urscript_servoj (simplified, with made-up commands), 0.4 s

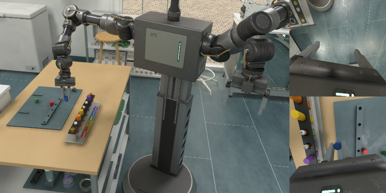R joints 63 97 -103 116 -38 -9 -111, 289 -545 120, 22 13 -97, 53 -85 1, 23. L joints -20 137 25 110 -69 39 137, 436 436 480, 0 0 -100, 0 100 0, 110. Torso joints 851. Base. Camera 1307 474 990, -77 -37 -52, -46 89 4
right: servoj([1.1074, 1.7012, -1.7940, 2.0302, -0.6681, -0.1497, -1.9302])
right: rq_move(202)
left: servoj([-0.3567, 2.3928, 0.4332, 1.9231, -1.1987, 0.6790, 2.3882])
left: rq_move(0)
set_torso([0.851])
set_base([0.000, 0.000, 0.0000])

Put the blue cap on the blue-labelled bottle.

right: servoj([1.1612, 1.6838, -1.8450, 2.2828, -0.7762, -0.2244, -2.2613])
right: rq_move(223)
left: servoj([-0.3568, 2.3950, 0.4300, 1.9226, -1.1943, 0.6796, 2.3892])
